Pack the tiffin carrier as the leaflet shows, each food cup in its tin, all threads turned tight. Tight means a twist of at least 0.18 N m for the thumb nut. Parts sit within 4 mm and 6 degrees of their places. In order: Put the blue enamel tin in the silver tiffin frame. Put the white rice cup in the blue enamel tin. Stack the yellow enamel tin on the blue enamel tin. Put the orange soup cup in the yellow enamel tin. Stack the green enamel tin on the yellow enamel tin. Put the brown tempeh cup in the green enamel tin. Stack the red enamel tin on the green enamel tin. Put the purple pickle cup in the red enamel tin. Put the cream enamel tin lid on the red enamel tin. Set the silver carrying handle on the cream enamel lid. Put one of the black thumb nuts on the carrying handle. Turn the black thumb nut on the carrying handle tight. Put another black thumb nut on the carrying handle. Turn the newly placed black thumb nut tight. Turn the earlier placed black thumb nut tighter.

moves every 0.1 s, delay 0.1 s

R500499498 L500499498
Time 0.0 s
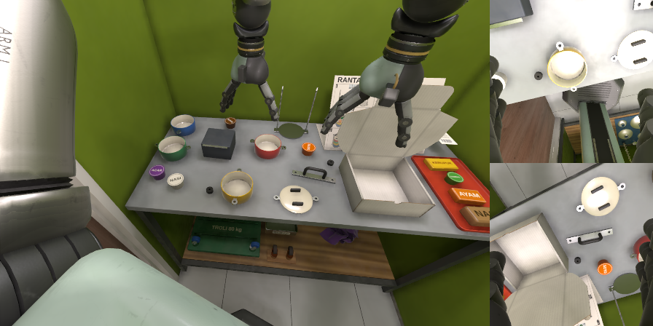C547 R564565336500600500409500542126t500425645i523574647m500574647r477574647e582487260 L504575375500600500590500457126t500576645i523426647m500426647r477426647e447495324 E525546

R500497498 L500497498
R500492499e499494503 L500491499e503494501
R500485499e500486503 L500484499e503485502
R500478498e499480502 L501478498e503480501
R500473497e497479501 L500473498e505478500
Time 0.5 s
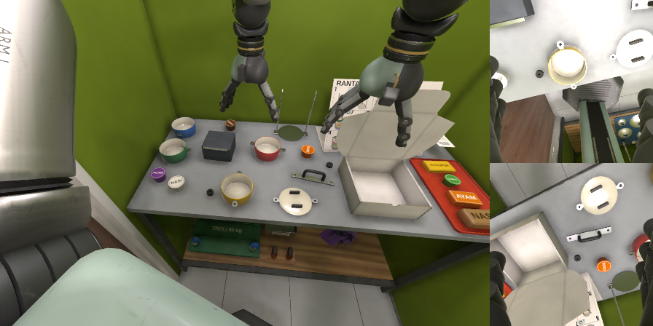C547 R564565336500600500409500542126t500425645i523574647m500574647r477574647e582487260 L504575375500600500590500457126t500576645i523426647m500426647r477426647e447495324 E525546

R500474498e496479502 L500473498e505478499
R500476499e497480502 L500476498e504479500
R501479499e499481502 L500479498e504481501
R501480499e500481502 L501480499e504481502
R501479498e499480502 L501479499e504481502
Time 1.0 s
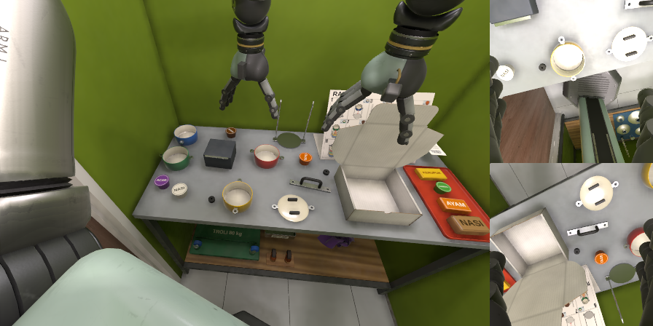C547 R564564336500600500409500542126t500425645i523574647m500574647r477574647e581487260 L504573375500600500590500457126t500576645i523426647m500426647r477426647e448494323 E525546

R500478498e499480502 L500478498e503480502
R500478498e499480502 L500477498e503480501
R500481498e500482503 L500480498e503481502
R500486498e503484504 L500486498e502484503
R500493498 L500494498
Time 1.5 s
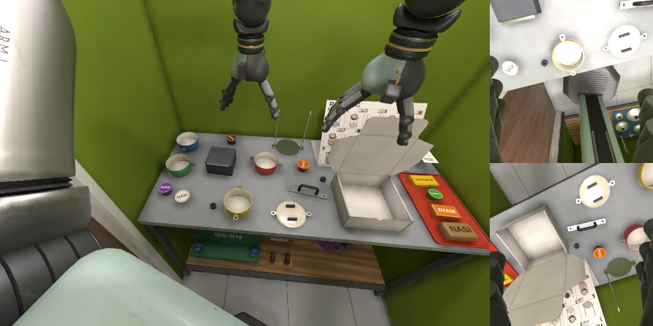C547 R564565336500600500409500542126t500425645i523574647m500574647r477574647e582487260 L504574375500600500590500457126t500576645i523426647m500426647r477426647e447495324 E525546

hold
hold
hold
R500499498
hold
